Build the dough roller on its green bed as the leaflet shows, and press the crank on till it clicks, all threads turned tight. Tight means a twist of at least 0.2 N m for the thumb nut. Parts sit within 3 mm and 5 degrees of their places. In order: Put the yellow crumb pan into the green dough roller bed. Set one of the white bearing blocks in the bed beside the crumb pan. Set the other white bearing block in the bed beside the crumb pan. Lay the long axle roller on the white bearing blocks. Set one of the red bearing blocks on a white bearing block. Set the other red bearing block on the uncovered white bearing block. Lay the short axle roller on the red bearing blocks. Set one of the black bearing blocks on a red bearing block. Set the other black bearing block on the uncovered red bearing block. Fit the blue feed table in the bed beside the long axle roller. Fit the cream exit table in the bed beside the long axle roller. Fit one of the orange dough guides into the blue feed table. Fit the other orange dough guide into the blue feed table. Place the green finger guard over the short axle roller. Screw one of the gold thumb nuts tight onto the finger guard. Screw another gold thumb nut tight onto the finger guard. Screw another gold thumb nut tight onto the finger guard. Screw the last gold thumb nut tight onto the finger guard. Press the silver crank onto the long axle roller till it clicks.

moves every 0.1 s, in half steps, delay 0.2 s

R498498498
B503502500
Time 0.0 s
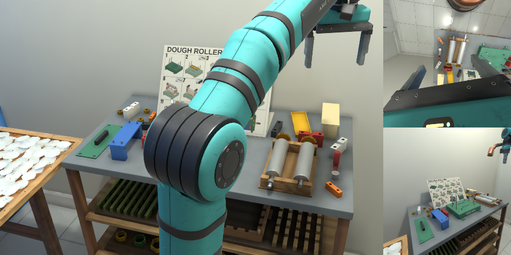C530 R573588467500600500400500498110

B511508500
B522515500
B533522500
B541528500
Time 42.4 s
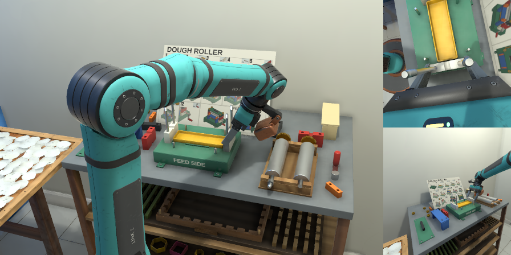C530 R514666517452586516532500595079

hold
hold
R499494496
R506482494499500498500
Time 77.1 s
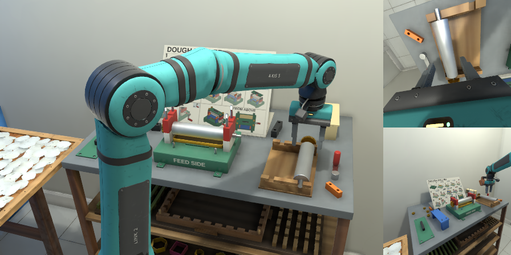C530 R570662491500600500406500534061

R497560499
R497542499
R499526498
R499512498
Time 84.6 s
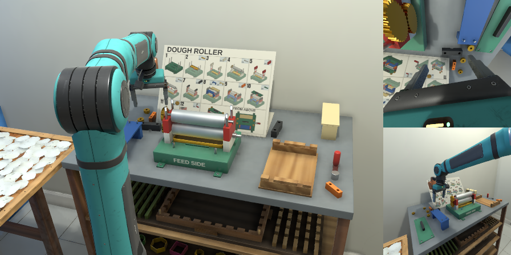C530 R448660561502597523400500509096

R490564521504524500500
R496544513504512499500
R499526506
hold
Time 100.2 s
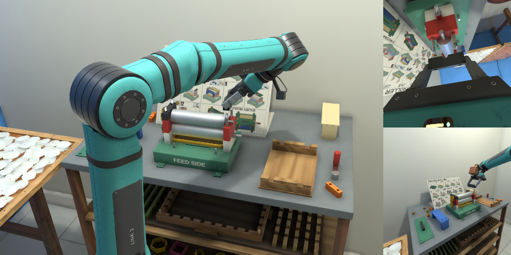C530 R514634517432569524467501406079

hold
R499500498
R499504498502498499500
R501508496
R499508496
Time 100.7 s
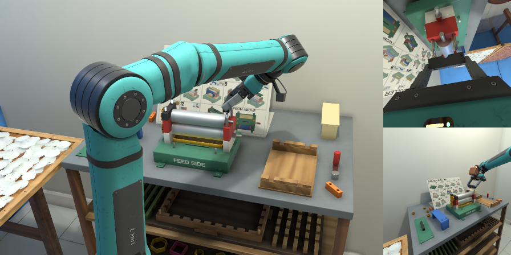C530 R515635517432569524467501405079

R499510496
R497510499
R497510499
R499496498
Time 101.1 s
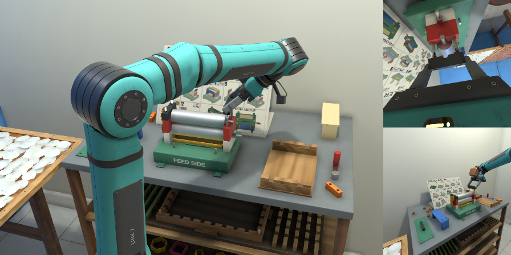C530 R515637517432569524468501405079

hold
hold
hold
hold
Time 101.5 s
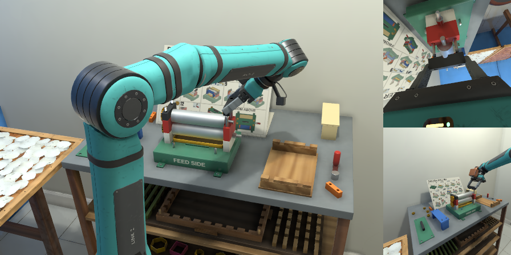C530 R515637517432569524468501405079

hold
R497498497500500500500
R492498496
R494498500
R497498503
R503498503
R506498498
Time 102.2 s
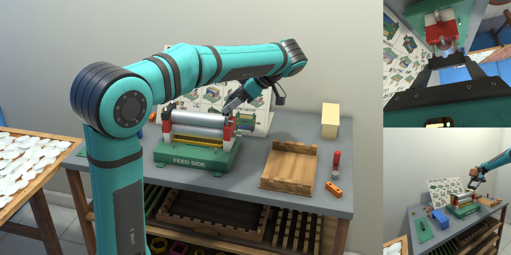C530 R514637517432569524468501405079

R504498494
R502498493
R498498494
R497498497
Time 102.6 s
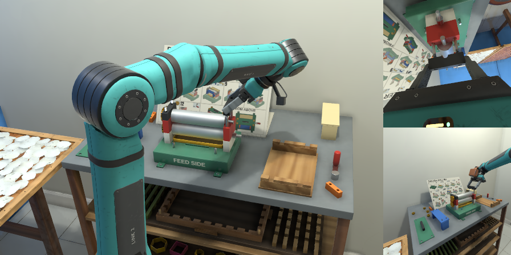C530 R515637517432569524468501405079

R497498499
hold
hold
hold
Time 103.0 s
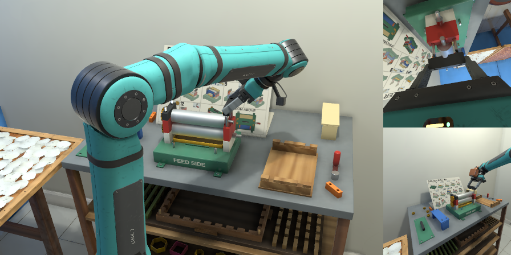C530 R515637517432569524468501405079

R499500498
R499502498498500501500
R499506498
R499508498
R499508496
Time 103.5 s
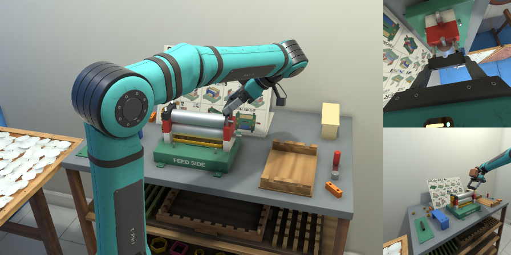C530 R515638517432569524468500405079

R499508496
R499508498
R499508498
R499506498
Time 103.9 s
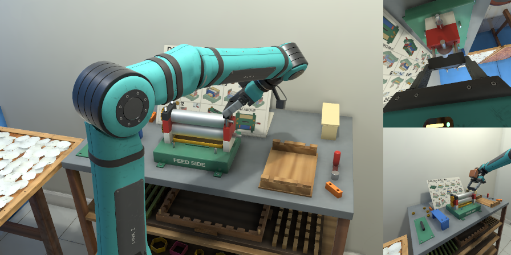C530 R515640517432569523468500405079

R499498498
hold
hold
hold
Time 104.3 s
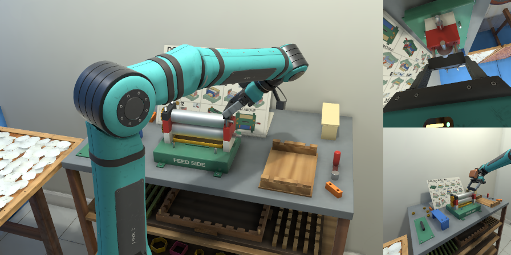C530 R515640517431569523468500405079

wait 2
R495498498
R492500496
R494500500
R497498503
R503496501
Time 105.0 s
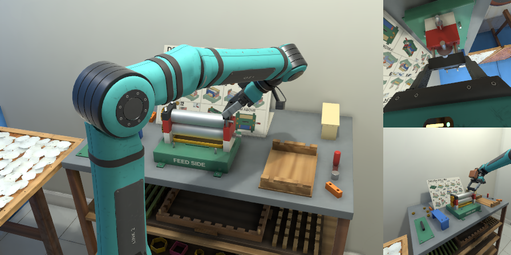C530 R514641517432569524468500405079

R506496498
R504498494
R502498493
R498498494
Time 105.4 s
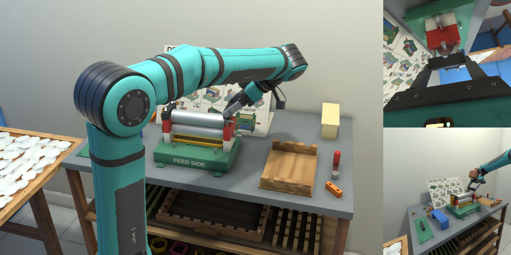C530 R515641517431569523468500405079

R497498497
R497498499
hold
hold
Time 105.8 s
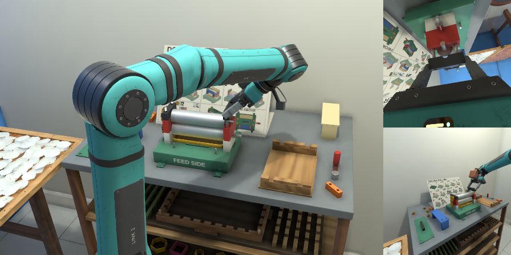C530 R515641517432569523468500405079

hold
R499506498
R499516498502500499500
R499526498
R499528498
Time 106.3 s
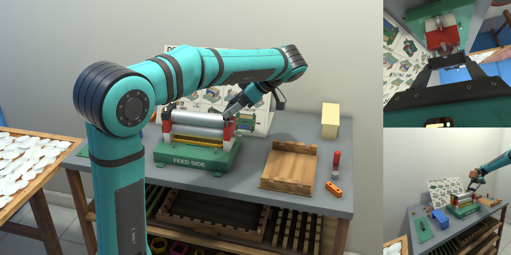C530 R515642517432569524468501405079

R499524498
R499516498
R499508496
hold
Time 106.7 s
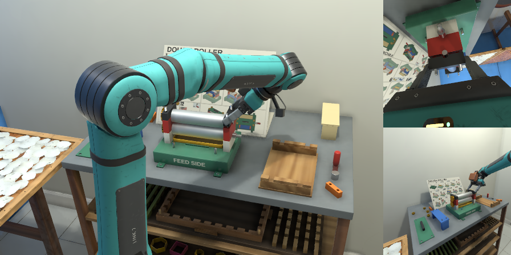C530 R515647517432569524468501405079

hold
R499498498499498498510
R499498498500498500508
R499498498500500500500
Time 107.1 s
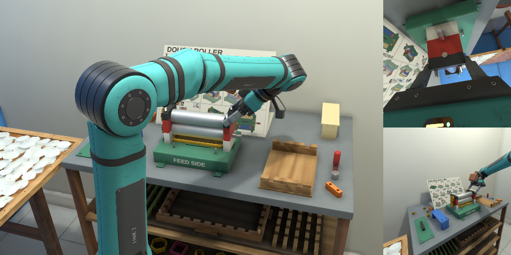C530 R515648517432569524468501405088

hold
R499494496
R509484495
R522470490
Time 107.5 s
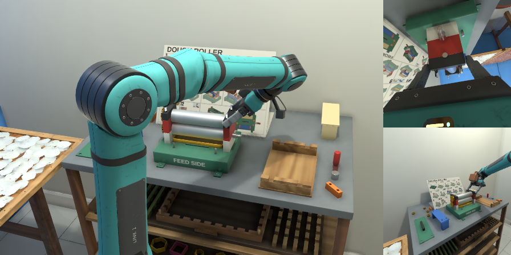C530 R515648517432569524468501405087

R533440487500506500500
R530412488499516498500
R492402501499532498500
R448410520499546496500
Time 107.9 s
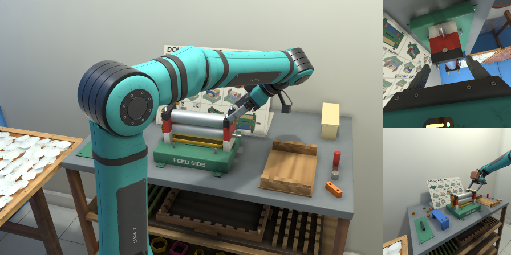C530 R521636515434570528462501408087

R415430536498556496500
R403452544498562496460
R403474549498566497460
R405486548499568496461
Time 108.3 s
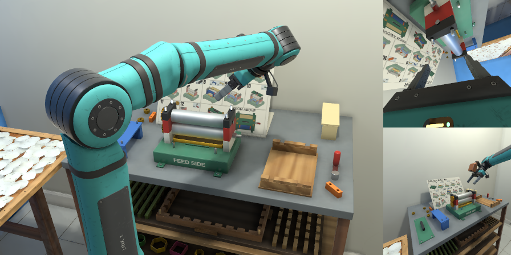C530 R508625521446571545436500423074

R407496547500570497500
R410502544500572497500
R418506542497568498500
R426508537496566498500
